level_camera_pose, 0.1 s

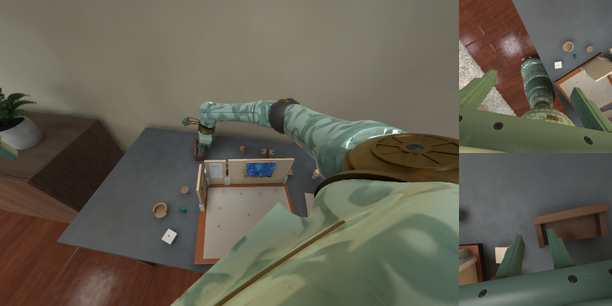R -137 564 516, -32 95 -5, -16 0 99, 35. L -371 178 120, 0 100 0, 76 0 65, 110. Base. Head -41 49. Camera 649, 0 75 66, 100 0 0
R466641379468595495484500599035 L407544280500600500576500565110 B500500500 E500500

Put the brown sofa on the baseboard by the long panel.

R466642379468595495485500599035 L407545280
